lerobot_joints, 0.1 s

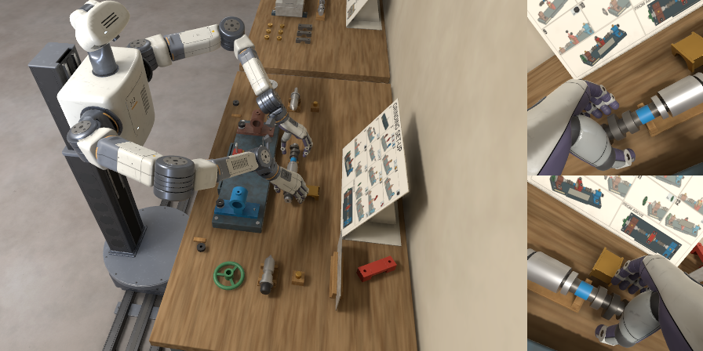R joints 102 29 -123 92 -121 42 -92, 646 -96 38, 0 17 -98, 100 -1 0, 62, tips 15 8 124, 21 85 126, 4 86 126, -13 86 121, -28 88 109. L joints 95 33 -113 93 57 -47 82, 645 99 38, 0 -17 -99, -100 0 0, 61, tips 15 -9 125, 21 -85 126, 4 -85 126, -12 -86 122, -28 -88 110. Torso joints 638. Base. Camera 691 -1041 1145, -10 67 -74, 99 14 0
{"right_j1.pos": 101.8, "right_j2.pos": 29.2, "right_j3.pos": -122.8, "right_j4.pos": 92.3, "right_j5.pos": -120.6, "right_j6.pos": 41.8, "right_j7.pos": -92.4, "right_grip.pos": 64, "right_thumb_x.pos": 14.9, "right_thumb_y.pos": 8.5, "right_thumb_z.pos": 124.4, "right_index_x.pos": 21.1, "right_index_y.pos": 85.0, "right_index_z.pos": 125.6, "right_middle_x.pos": 4.0, "right_middle_y.pos": 85.6, "right_middle_z.pos": 125.7, "right_ring_x.pos": -12.6, "right_ring_y.pos": 85.9, "right_ring_z.pos": 121.5, "right_little_x.pos": -27.6, "right_little_y.pos": 88.3, "right_little_z.pos": 109.1, "left_j1.pos": 95.2, "left_j2.pos": 32.6, "left_j3.pos": -113.0, "left_j4.pos": 92.5, "left_j5.pos": 56.8, "left_j6.pos": -47.2, "left_j7.pos": 81.8, "left_grip.pos": 64, "left_thumb_x.pos": 15.2, "left_thumb_y.pos": -9.0, "left_thumb_z.pos": 124.8, "left_index_x.pos": 21.1, "left_index_y.pos": -85.2, "left_index_z.pos": 125.5, "left_middle_x.pos": 4.2, "left_middle_y.pos": -85.0, "left_middle_z.pos": 125.6, "left_ring_x.pos": -12.4, "left_ring_y.pos": -86.5, "left_ring_z.pos": 122.0, "left_little_x.pos": -27.8, "left_little_y.pos": -88.3, "left_little_z.pos": 109.5, "t1.pos": 637.7, "forward.pos": 0.0, "left.pos": 0.0, "turn_left.pos": 0.0}

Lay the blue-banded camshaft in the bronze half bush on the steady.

{"right_j1.pos": 101.8, "right_j2.pos": 29.2, "right_j3.pos": -122.8, "right_j4.pos": 92.4, "right_j5.pos": -120.6, "right_j6.pos": 41.9, "right_j7.pos": -92.4, "right_grip.pos": 63, "right_thumb_x.pos": 14.8, "right_thumb_y.pos": 11.0, "right_thumb_z.pos": 124.3, "right_index_x.pos": 21.1, "right_index_y.pos": 82.9, "right_index_z.pos": 125.6, "right_middle_x.pos": 4.1, "right_middle_y.pos": 83.0, "right_middle_z.pos": 125.7, "right_ring_x.pos": -12.6, "right_ring_y.pos": 83.3, "right_ring_z.pos": 121.5, "right_little_x.pos": -27.6, "right_little_y.pos": 85.8, "right_little_z.pos": 109.1, "left_j1.pos": 95.2, "left_j2.pos": 32.6, "left_j3.pos": -113.0, "left_j4.pos": 92.5, "left_j5.pos": 56.8, "left_j6.pos": -47.2, "left_j7.pos": 81.8, "left_grip.pos": 62, "left_thumb_x.pos": 15.3, "left_thumb_y.pos": -10.4, "left_thumb_z.pos": 124.8, "left_index_x.pos": 21.1, "left_index_y.pos": -82.8, "left_index_z.pos": 125.5, "left_middle_x.pos": 4.2, "left_middle_y.pos": -82.5, "left_middle_z.pos": 125.6, "left_ring_x.pos": -12.4, "left_ring_y.pos": -84.4, "left_ring_z.pos": 122.0, "left_little_x.pos": -27.8, "left_little_y.pos": -87.3, "left_little_z.pos": 109.6, "t1.pos": 637.7, "forward.pos": 0.0, "left.pos": 0.3, "turn_left.pos": 0.0}
